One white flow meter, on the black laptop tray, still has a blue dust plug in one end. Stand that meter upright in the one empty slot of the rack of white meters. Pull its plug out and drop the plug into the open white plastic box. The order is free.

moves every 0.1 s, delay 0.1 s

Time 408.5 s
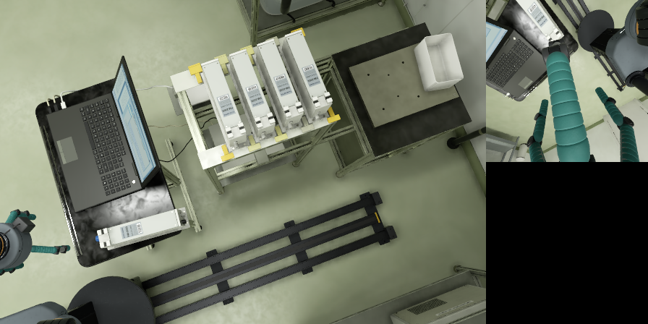C581 R367770241500600500535500406128e373717186

hold
R503504500500500499500
R508510501501500497500
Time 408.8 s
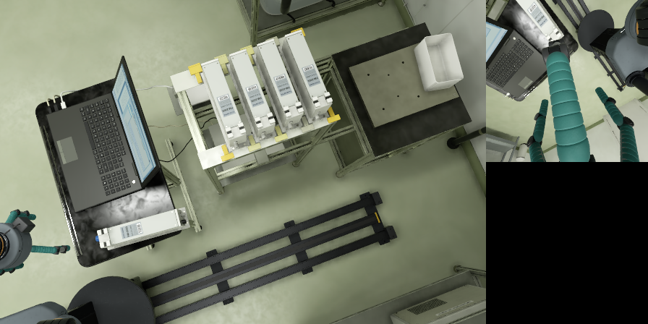C581 R367770241500600500535500406128e373717186

R514517502502501495500
R520523502502501494500
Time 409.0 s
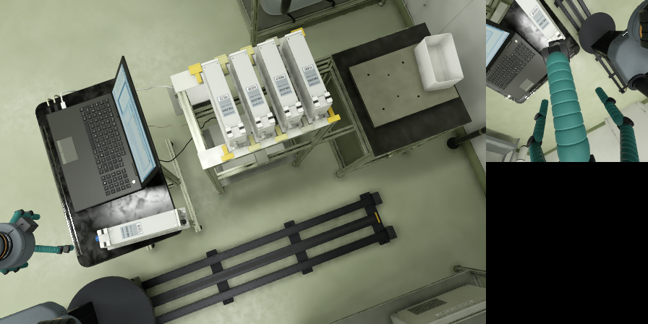C581 R370773241503600501535500406128e373717185

R524528503503501492500
R528533504504501490500
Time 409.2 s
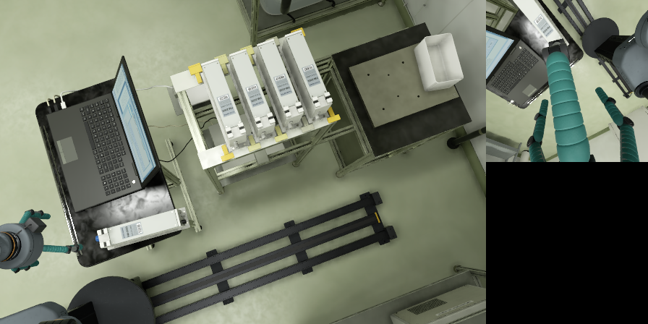C581 R375779242508600502534499406128e374716183

R529535504504502490500
R530535504504502490500
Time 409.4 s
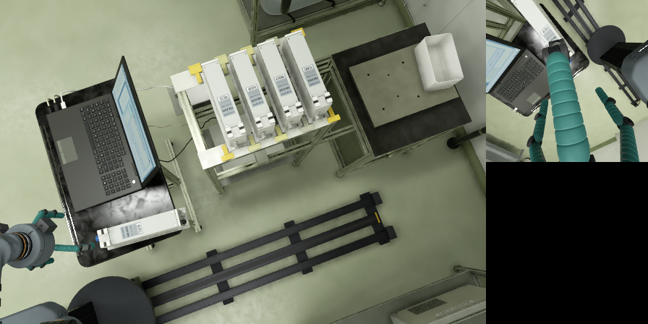C581 R381786242516599505533499406128e374716181

R530535504504501490500
R530535503504501490500
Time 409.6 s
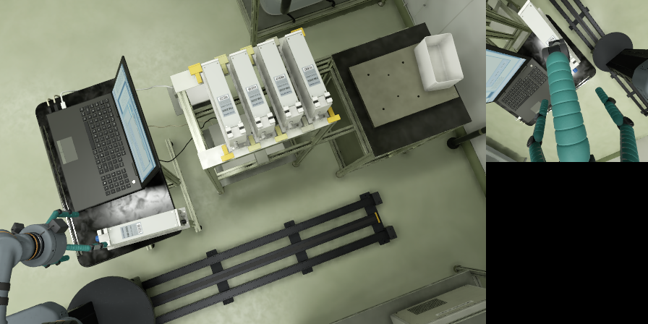C581 R388794243523597507531499405128e375716180

R530535503504501489500
R530535504504501489500
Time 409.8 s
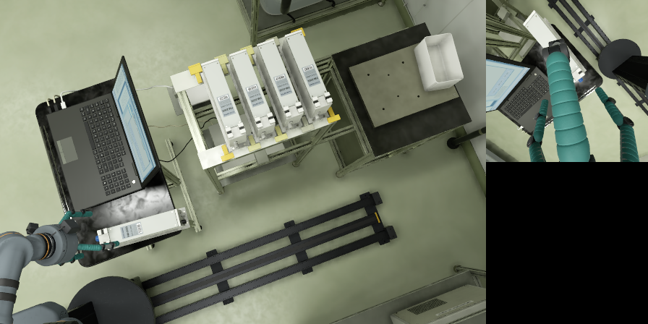C581 R396804244533594509530499405128e376716181

R528533504504501490500
R525528503503501491500
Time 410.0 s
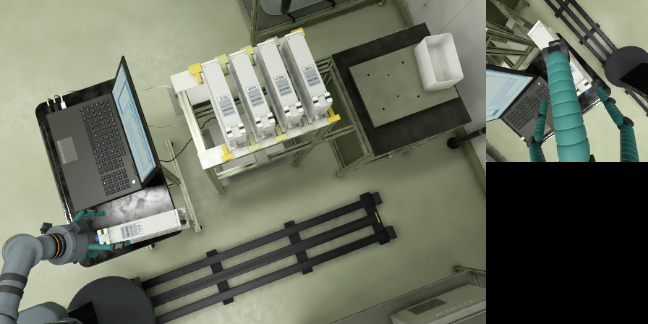C581 R401810245538592511529499404128e376717183

R520523502503501493500
R514517502503500495500
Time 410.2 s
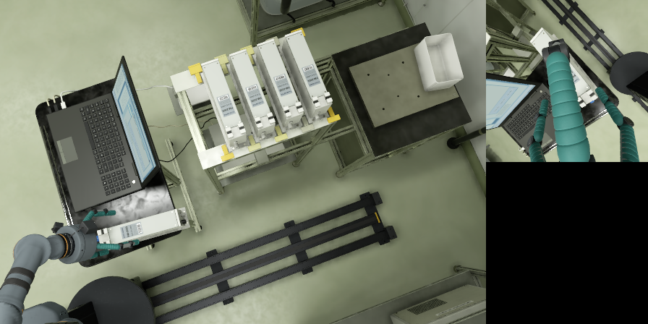C581 R407817246545588512528499404128e376718189

R509511502502500497500
R504504501
